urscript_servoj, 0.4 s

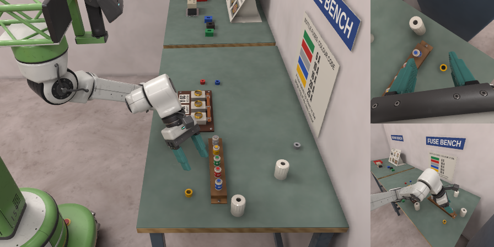R joints -44 55 76 147 126 102 -37, 736 -162 159, 38 -38 -84, -74 -67 -2, 60. Torso joints 393. Base. Camera 722 -827 871, -1 76 -65, 100 -2 -4
servoj([-0.7610, 0.9680, 1.3345, 2.5591, 2.1920, 1.7768, -0.6438])
rq_move(92)
set_torso([0.393])
set_base([0.000, 0.000, 0.0000])

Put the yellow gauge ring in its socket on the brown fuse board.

servoj([-0.6702, 0.7119, 1.2211, 2.5609, 2.3677, 1.9536, -0.4997])
set_base([0.000, 0.000, 0.0002])
